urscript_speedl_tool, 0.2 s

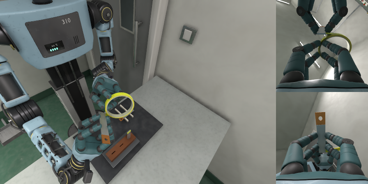R -76 335 177, 48 -79 38, 81 57 14, 14, tips 19 -16 130, 19 14 129, -19 15 130, -19 -15 130. L -65 311 235, 28 -29 -91, 83 55 8, 1, tips 19 7 130, 19 -10 130, -19 -12 132, -19 5 130. Base. Camera 730, 5 75 66, 100 -6 0

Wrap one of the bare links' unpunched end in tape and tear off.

speedl(in_tool([0.000, 0.000, 0.000, 0.00, 0.00, 0.00]), a=5) # right
rq_move(255) # right
set_thumb([0.000, 0.000, 0.000]) # right
set_index([0.000, 0.000, 0.000]) # right
set_middle([0.000, 0.000, 0.000]) # right
set_ring([0.000, 0.000, 0.000]) # right
speedl(in_tool([0.000, 0.000, 0.000, 0.00, 0.00, 0.00]), a=5) # left
rq_move(255) # left
set_thumb([0.000, 0.000, 0.000]) # left
set_index([0.000, 0.000, 0.000]) # left
set_middle([0.000, 0.000, 0.000]) # left
set_ring([0.000, 0.000, 0.000]) # left
set_base([0.000, 0.000, 0.00])
